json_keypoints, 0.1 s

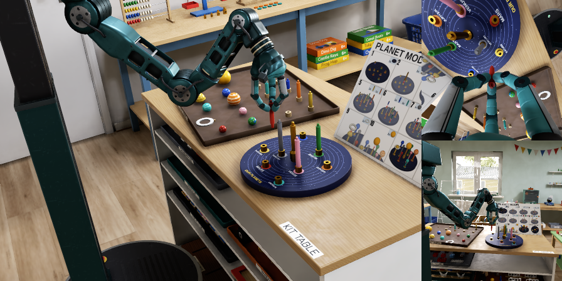R 490 -282 151, 0 0 -100, -48 88 0, 6, tips 0 -11 151, 10 6 151, -10 6 151. Base. Camera -9 -1519 755, 22 86 -46, 94 -31 -12
{"arm": {"points": [489.7, -282.4, 270.6, 496.1, -293.2, 150.6, 483.7, -270.3, 150.7], "thumb": [0.0, -10.9, 151.5], "index": [9.6, 5.6, 151.4], "middle": [-10.3, 5.9, 151.3]}, "base": [0.0, 0.0, 0.000]}

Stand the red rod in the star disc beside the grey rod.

{"arm": {"points": [459.4, -324.7, 275.5, 465.0, -336.2, 155.5, 454.3, -312.0, 155.5], "thumb": [0.0, 6.1, 141.5], "index": [-12.4, -6.4, 136.4], "middle": [12.7, -7.1, 135.3]}, "base": [-0.2, 0.0, 0.000]}
